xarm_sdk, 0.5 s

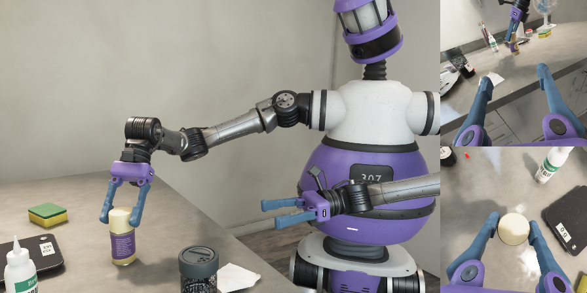R 599 -548 103, 61 2 -79, 4 -100 0, 52. L 445 -242 85, 44 -89 -11, -89 -45 0, 84. Camera 1211 -152 415, -94 -27 -22, -27 96 0
right.set_servo_cartesian([599.2, -547.6, 102.6, 179.7, -37.8, 2.4])
right.set_gripper_position(439)
left.set_servo_cartesian([444.9, -241.9, 84.6, 177.9, -83.9, -61.4])
left.set_gripper_position(716)

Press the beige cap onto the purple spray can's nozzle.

right.set_servo_cartesian([598.7, -547.4, 101.6, 179.7, -37.8, 2.5])
right.set_gripper_position(678)
left.set_servo_cartesian([444.7, -241.8, 84.7, 178.1, -84.0, -61.7])
